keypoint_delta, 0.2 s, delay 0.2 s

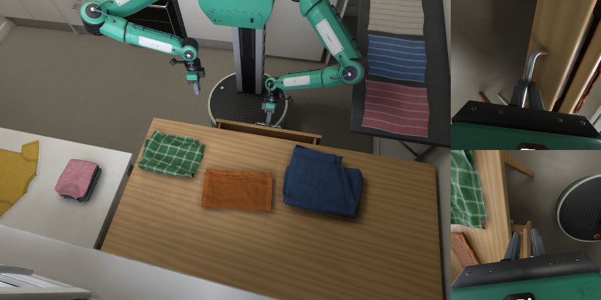R -231 1068 831, -1 97 -25, 6 25 97, 22. L 96 1279 748, -17 69 -70, -16 -72 -68, 12. Base. Camera 1984, -9 90 43, 100 9 0

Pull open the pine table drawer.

R500500500 L509499533501510510498493494 B500500500
